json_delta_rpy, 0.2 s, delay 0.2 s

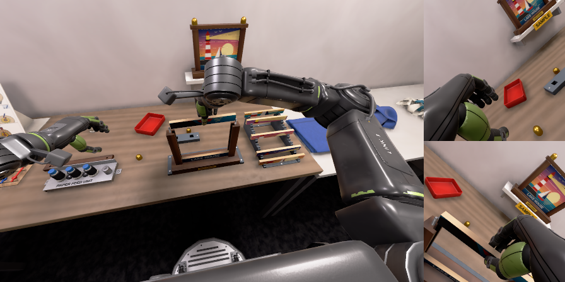R 467 -38 256, 13 1 -99, 99 11 13, 8, tips 15 35 124, 21 58 126, 4 58 125, -12 56 122, -28 54 109. L 458 293 222, 41 -10 -91, -88 21 -42, 49, tips 14 -15 124, 20 -78 126, 4 -79 125, -12 -79 122, -28 -81 109. Base. Camera 101 -9 553, 66 -11 -74, -15 -99 0

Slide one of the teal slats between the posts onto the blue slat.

{"right": {"position": {"x": 0.0, "y": -0.3, "z": -0.9}, "grip": 0.00}}
